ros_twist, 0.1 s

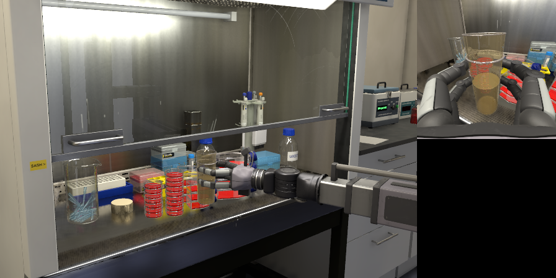R 833 251 942, 90 44 0, 44 -90 0, 48, tips 18 -33 146, 18 31 146, -18 31 146, -18 -32 146. Camera -147 1070 1296, 75 -63 -19, -64 -77 1

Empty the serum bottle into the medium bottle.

twist: {linear: {x: 0.001, y: -0.238, z: 0.004}, angular: {x: 0.00, y: 0.00, z: -0.28}}
gripper: {position: 0.033}
thumb: {thumb_x: 0.000, thumb_y: 0.000, thumb_z: 0.000}
index: {index_x: 0.000, index_y: 0.000, index_z: 0.000}
middle: {middle_x: 0.000, middle_y: 0.000, middle_z: 0.000}
ring: {ring_x: 0.000, ring_y: 0.000, ring_z: 0.000}
